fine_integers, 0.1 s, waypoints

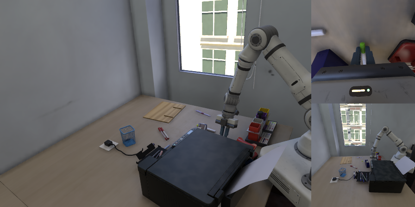R 446 204 25, -18 29 -94, -85 -52 0, 13. Base. Camera -523 786 785, 88 -19 -43, -26 -96 -9
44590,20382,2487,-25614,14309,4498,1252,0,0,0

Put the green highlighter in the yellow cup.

44773,19189,6159,-25517,14509,4492,813,6,8,-6
